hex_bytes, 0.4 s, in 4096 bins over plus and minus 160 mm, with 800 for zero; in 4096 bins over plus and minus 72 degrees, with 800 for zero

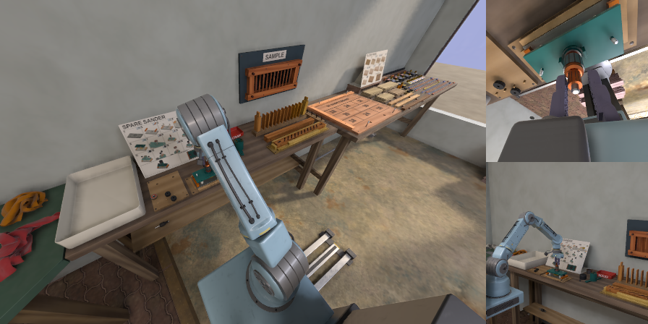R -194 574 592, 0 100 -1, 95 0 31, 26. Base. Camera 686, 0 70 72, 100 0 0

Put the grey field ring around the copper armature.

8007F263B80080080038D800800800
